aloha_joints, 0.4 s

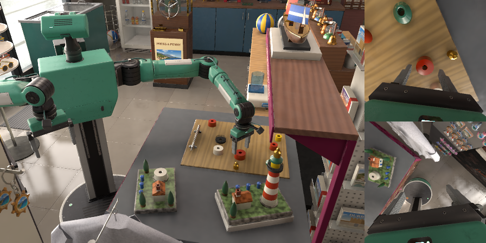R joints 117 36 -97 98 -67 95 -129, 564 -149 342, 0 1 -100, 19 -98 -1, 110. L joints 83 79 -94 83 90 -79 16, 535 630 61, 0 0 -100, 20 -98 0, 72. Torso joints 613. Base. Camera 1501 -85 954, -78 33 -53, 41 91 -2
[1.450, 1.376, -1.635, 1.456, 1.570, -1.379, 0.286, 0.65, 2.050, 0.622, -1.698, 1.705, -1.165, 1.666, -2.258, 1.00, 0.613, 0.000, 0.000, 0.000]

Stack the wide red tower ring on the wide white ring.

[1.409, 1.362, -1.644, 1.439, 1.569, -1.329, 0.283, 0.65, 2.050, 0.622, -1.698, 1.704, -1.165, 1.666, -2.258, 1.00, 0.613, 0.000, 0.000, 0.000]
